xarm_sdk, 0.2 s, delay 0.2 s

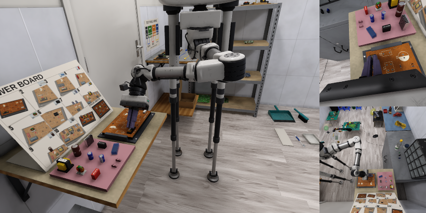R 679 -279 35, 66 -11 -74, -17 -99 0, 5. Base. Camera 1258 -48 437, -87 -16 -47, -15 99 -6
arm.set_servo_cartesian([678.9, -278.7, 35.4, -179.9, -41.9, -9.6])
arm.set_gripper_position(35)
base.move(0.0, 0.0, 0.0)

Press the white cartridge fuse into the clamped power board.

arm.set_servo_cartesian([679.1, -278.1, 26.9, -180.1, -44.8, -9.5])
arm.set_gripper_position(0)
base.move(0.0, -0.1, 0.0)
